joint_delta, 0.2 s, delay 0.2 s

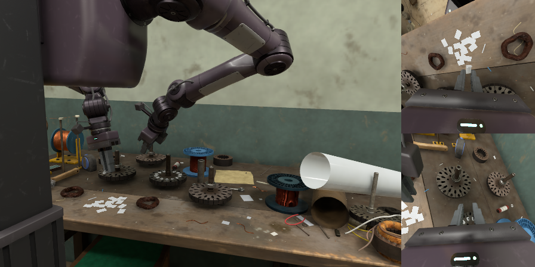R joints 74 30 -110 109 -21 -28 -126, 430 77 903, 34 57 -75, 93 -7 36, 21. L joints 65 58 -102 123 -55 -18 -44, 299 135 853, -5 -27 -96, 16 95 -27, 12. Torso joints 802. Base. Camera -345 -435 1123, 92 35 -17, 36 -93 3

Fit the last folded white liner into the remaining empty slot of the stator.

R434612471561703523433500 L496467605371481663856498 B500500500
